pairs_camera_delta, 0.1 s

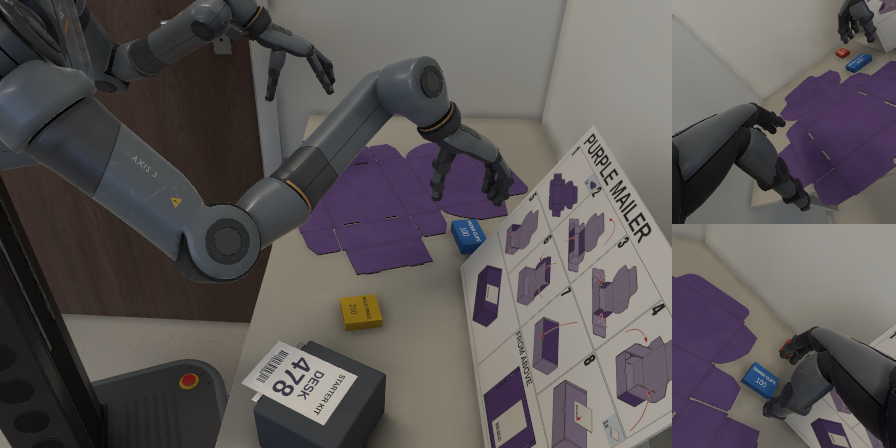R 209 -54 921, 1 81 59, 99 -8 10, 70, tips 17 3 124, 27 89 125, 6 91 125, -17 92 121. L -72 -265 1120, 11 80 59, -98 17 -4, 96, tips 17 13 122, 29 -106 123, 6 -107 125, -18 -107 121. Base. Camera 1394, -2 -81 -59

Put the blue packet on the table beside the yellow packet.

R: position x=+23 y=+8 z=+14 rotation rx=-0.1 ry=+1.5 rz=+0.5 grip=+4 thumb thumb_x=+0 thumb_y=-2 thumb_z=-1 index index_x=+0 index_y=+2 index_z=-1 middle middle_x=+0 middle_y=+2 middle_z=+0 ring ring_x=+0 ring_y=+0 ring_z=+0 | L: position x=+0 y=+0 z=+0
